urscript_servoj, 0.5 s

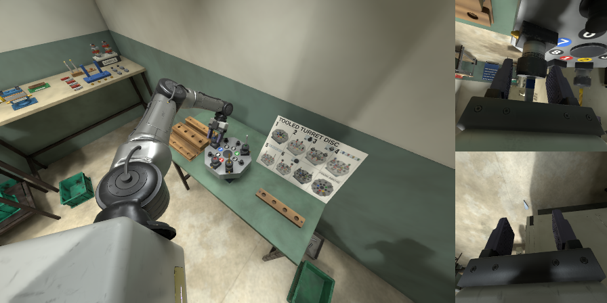R joints 111 89 -93 132 102 -103 6, 322 -411 401, 0 0 -100, 62 -79 0, 61. L joints 83 85 -122 66 121 -93 18, 256 662 148, -45 -46 -77, 71 -70 0, 53. Torso joints 432. Base. Head 75 52. Camera 179 73 769, 16 60 -78, 97 -25 0
servoj([1.9368, 1.5602, -1.6304, 2.3040, 1.7825, -1.7934, 0.1036]) # right
rq_move(91) # right
servoj([1.4472, 1.4801, -2.1212, 1.1606, 2.1067, -1.6186, 0.3093]) # left
rq_move(111) # left
set_torso([0.432])
set_base([0.000, 0.000, 0.0000])
set_head([1.3145, 0.8992])

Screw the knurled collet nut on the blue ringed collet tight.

servoj([1.9396, 1.5597, -1.6279, 2.3028, 1.7859, -1.7978, 0.1038]) # right
servoj([1.4176, 1.7237, -2.1085, 1.2939, 2.5575, -1.2001, 0.9906]) # left
set_torso([0.431])
set_base([0.000, 0.000, -0.0001])
